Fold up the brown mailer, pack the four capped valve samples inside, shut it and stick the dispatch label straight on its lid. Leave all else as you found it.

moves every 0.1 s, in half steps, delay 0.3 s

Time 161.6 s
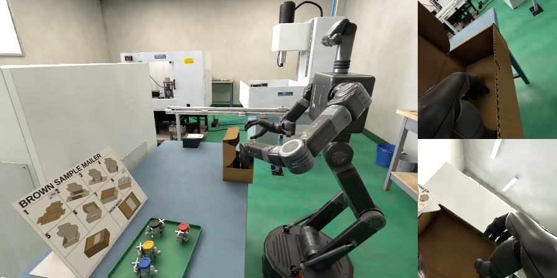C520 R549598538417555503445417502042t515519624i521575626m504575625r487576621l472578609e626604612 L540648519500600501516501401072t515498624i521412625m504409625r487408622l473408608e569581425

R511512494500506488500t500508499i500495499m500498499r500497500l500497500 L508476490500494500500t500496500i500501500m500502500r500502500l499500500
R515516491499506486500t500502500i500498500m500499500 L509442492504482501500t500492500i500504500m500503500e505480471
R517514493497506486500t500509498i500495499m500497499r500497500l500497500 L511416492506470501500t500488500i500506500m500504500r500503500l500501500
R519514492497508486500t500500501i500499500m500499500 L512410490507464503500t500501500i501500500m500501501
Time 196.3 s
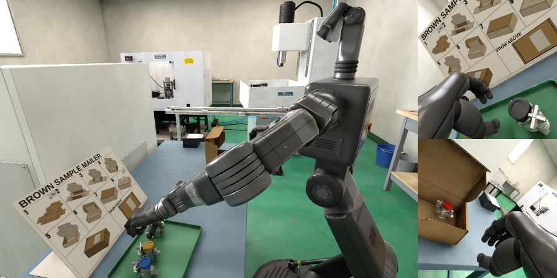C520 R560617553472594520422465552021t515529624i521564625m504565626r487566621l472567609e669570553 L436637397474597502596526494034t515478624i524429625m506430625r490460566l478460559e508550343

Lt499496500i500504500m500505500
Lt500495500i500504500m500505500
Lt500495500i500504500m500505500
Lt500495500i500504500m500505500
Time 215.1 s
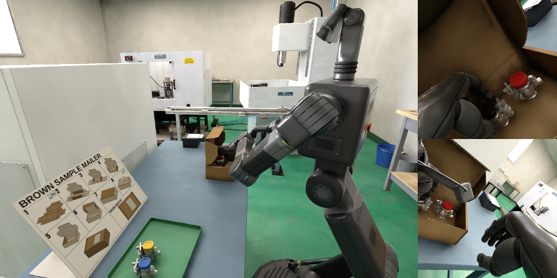C520 R561617554472594519422466552021t515529624i521564625m504565626r487566621l472567609e669570554 L507638531476597511587526458039t515480624i523427626m506426626r490459562l479461557e527600436

L562462469t500502500i500498500m500499499
L571462464t500501500i500499500m500499500e513512494
L556468445500498500500t500502500i500497500m500497500e503512479
L524478417500496500500t500501500i500499500m500499500
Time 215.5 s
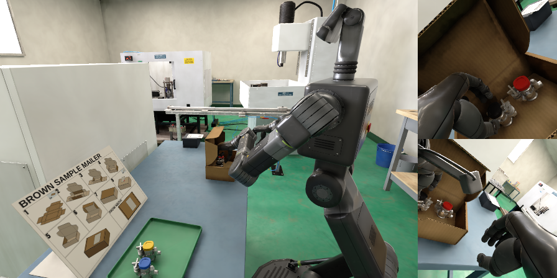C520 R560617554472594519422466552021t515529624i521564625m504565626r487566621l472567609e669570554 L513630528476597511587526458039t515481624i524426625m507426626r490460565l478461559e528601435

L499486396499494498500t500503500i500497500m500497500
L489490390
L483492392499496498500e472510414
L478496393e470502408
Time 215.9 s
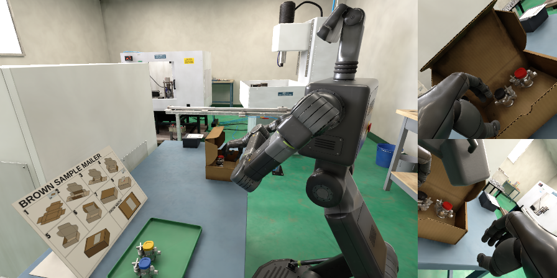C520 R561617554471594519422465552021t515529624i521564625m504565626r487566621l472567609e669570554 L522624514476596511588527460043t515482624i524424625m507424625r490460566l478461559e526605425

L474500394498498501500e473498402
L471500397498496501500e478492401
L463500400500486500500e484488409
L453498406499474498500e491488424
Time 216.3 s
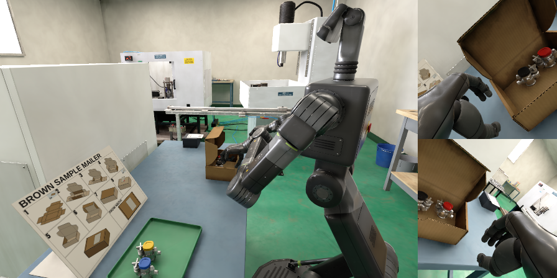C520 R561617554471594519422466552021t515529624i521564625m504565626r487566621l472567609e669570554 L518623492476597511589526462047t515484624i524422625m507422625r490460566l478461559e521606405

L444498408499468498500e493486433
L443498410498466501500e493482435
L444498411498466501500e494480437
L443498410500466500500e496476436
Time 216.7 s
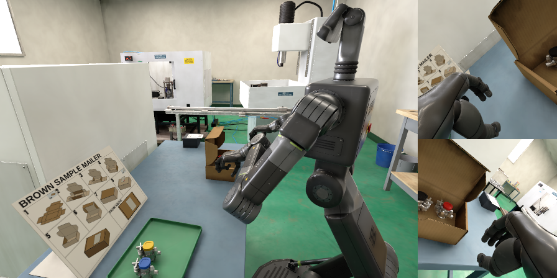C520 R561617553471594519422465552021t515529624i521564625m504565626r487566621l472567609e669570554 L510623471475597507593526474047t515484624i524422625m507422625r490460566l478461559e518603387

L443498410500466500500e496474436
L443498410498466501500e497470440
L444498411498466501500e498468442
L444498411500466500500e499466443
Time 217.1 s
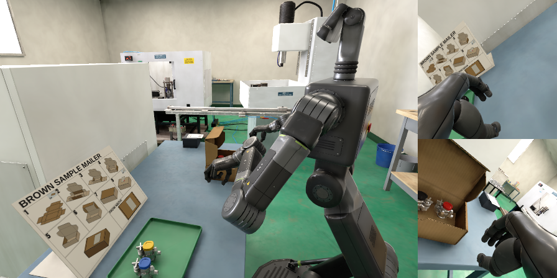C520 R561617553471594519422466552021t515529624i521564625m504565626r487566621l472567609e669570554 L498623451474597501597526497047t515484624i524422625m507422625r490460566l478461559e517598373

L443498410500466500500e499462443
L444496411499466498500e499460449
L445496413497466500500e500458453
L441498411498466501500
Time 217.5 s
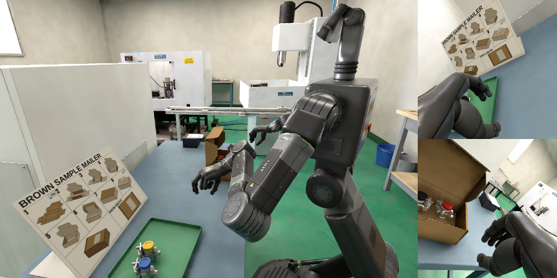C520 R561617553471594519422466552021t515529624i521564625m504565626r487566621l472567609e669570554 L485622432475597495594526522047t515484624i524422625m507422625r490460566l478461559e517591360

L442498413498468501500t500501500m500499500
L444496411500466500500
L444496411500466500500
L443496410498466501500e497458471
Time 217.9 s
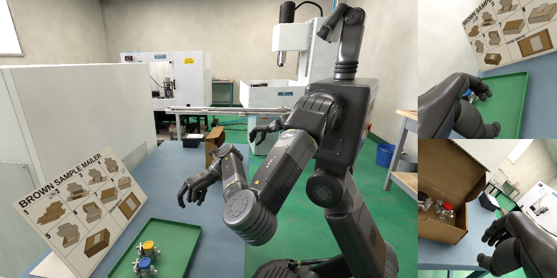C520 R560617553471594520422465552021t515529624i521564625m504565626r487566621l472567609e669570553 L473622413477597489586526544047t515484624i524422625m507422625r490460566l478461559e517581350

L444496411498466501500
L442496413500466500500i500499500
L444498411499466498500
L444496411497468500500
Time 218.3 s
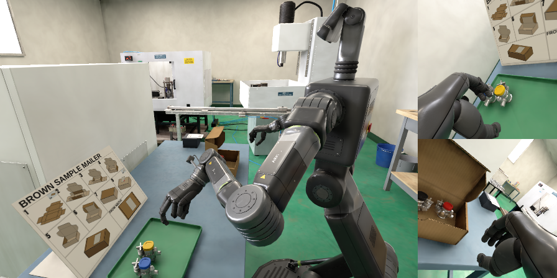C520 R561617553471594519422466552021t515529624i521564625m504565626r487566621l472567609e669570554 L461622393480597483572526564048t515485624i524422625m507421625r490460566l478461559e517573344

L459496435498476501500e496486495
L481496471
hold
hold
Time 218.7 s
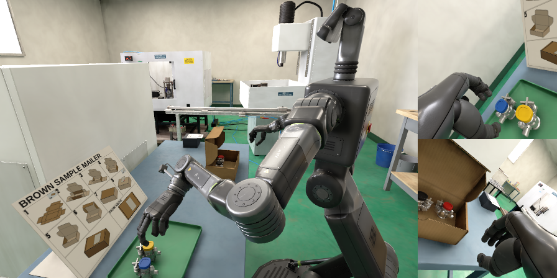C520 R560617553472594520422465552021t515529624i521564625m504565626r487566621l472567609e669570554 L450621374486597479555526579049t515485624i524421625m507421625r490460566l478461559e517569342

L501502502
L497522497
L494544492
L492550494
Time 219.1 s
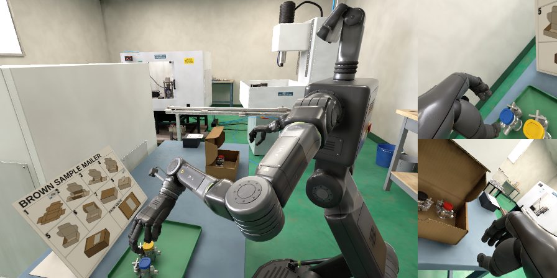C520 R560617553472594520422465552021t515529624i521564625m504565626r487566621l472567609e669570554 L448621372486597478553526581049t515485624i524421625m507421625r490460566l478461559e517569341

L495546494i500501500
L497536497
L499526498t500499500m500501500
L501522502
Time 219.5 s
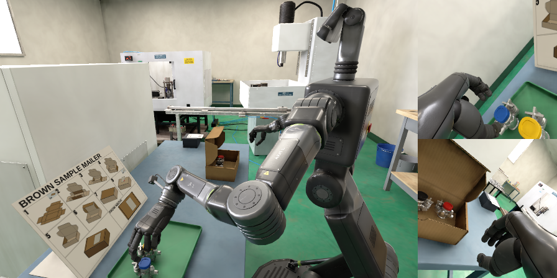C520 R560617553472594520422465552021t515529624i521564625m504565626r487566621l472567609e669570554 L447630371486597478553526581049t515485624i524421625m507421625r490460566l478461559e518574343

L501522502
hold
hold
hold
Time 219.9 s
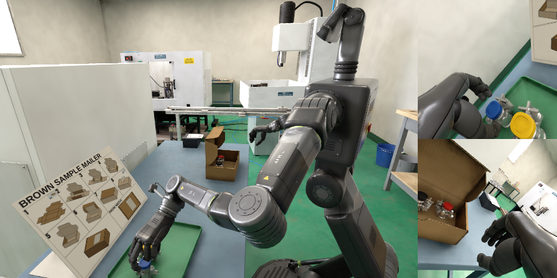C520 R560617553472594520422465552021t515529624i521564625m504565626r487566621l472567609e669570554 L447636370486597478553526581047t515484624i524422625m507422625r490460566l478461559e519577345

Lt500495500i500505500m500505500
hold
Li500505500m500505500
Lt500497500i500505500m500505500
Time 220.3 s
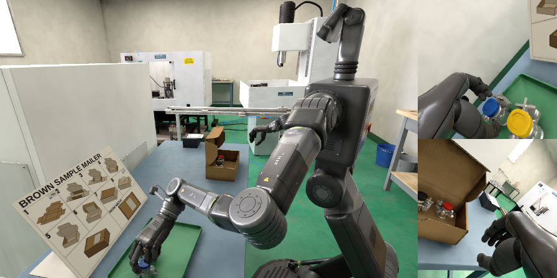C520 R560617553472594520422465552021t515529624i521564625m504565626r487566621l472567609e669570554 L447637370486597478553526581045t515483624i524423625m507423625r490460566l478461559e519577345

Lt500497500i500505500m500505500
Lt500497500i500505500m500505500
Lt500497500i500500499m500505500
Lt500496500i500499500m500505500
